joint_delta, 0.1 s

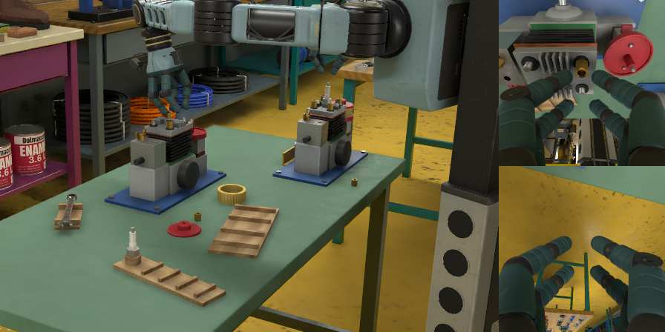R joints 96 43 -97 92 78 -92 17, 548 -247 220, 16 -25 -96, 84 54 0, 19, tips 19 -18 131, 19 17 131, -19 17 131, -19 -17 131. L joints 90 39 -95 57 -77 99 -54, 541 302 191, -28 -9 -96, 30 -96 0, 18, tips 19 17 131, 19 -17 131, -19 -17 131, -19 17 131. Torso joints 717. Base. Camera -837 1414 648, 67 -67 -32, -69 -72 3

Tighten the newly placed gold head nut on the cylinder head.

R500500500500500500500499t500500500i500499500m500500500r500500500 L497561509560553417862500t499500500i500500500m500500500r500500500 B500500500
